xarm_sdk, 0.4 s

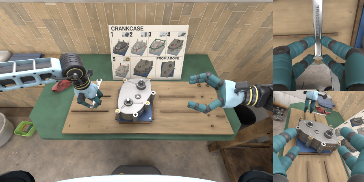R 365 -190 253, 26 93 -27, 93 -16 34, 70, tips 18 -43 129, 19 43 130, -19 43 129, -19 -43 130. L 409 196 108, 1 -1 -100, -6 -100 0, 6, tips 19 10 130, 19 -12 131, -19 -15 131, -19 13 131. Base. Head 0 55. Camera 125 -1 606, 57 0 -82, 0 -100 0
right.set_servo_cartesian([365.2, -190.1, 253.0, 128.1, -64.3, 129.2])
right.set_gripper_position(530)
right.move_thumb(18.5, -43.0, 129.3)
right.move_index(18.6, 42.9, 129.6)
right.move_middle(-18.6, 43.3, 129.5)
right.move_ring(-18.6, -42.9, 129.6)
left.set_servo_cartesian([409.0, 196.5, 108.4, 179.7, -0.4, -3.6])
left.set_gripper_position(45)
left.move_thumb(18.7, 9.9, 130.0)
left.move_index(18.6, -12.2, 130.7)
left.move_middle(-18.6, -14.7, 130.7)
left.move_ring(-18.6, 13.3, 130.6)
base.move(0.0, 0.0, 0.0)
head.move(0.0, 55.1)

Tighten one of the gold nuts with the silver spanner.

right.set_servo_cartesian([365.5, -190.3, 252.8, 128.2, -64.3, 129.1])
right.move_thumb(18.5, -43.2, 129.9)
right.move_middle(-18.6, 42.6, 129.8)
left.set_servo_cartesian([408.1, 176.7, 131.9, 180.2, -0.3, -16.5])
left.set_gripper_position(0)
left.move_thumb(18.6, -14.3, 115.5)
left.move_index(18.6, 25.1, 104.3)
left.move_middle(-18.6, 24.3, 103.7)
left.move_ring(-18.6, -24.2, 105.2)
base.move(0.0, -0.1, 0.0)
head.move(0.1, 55.1)
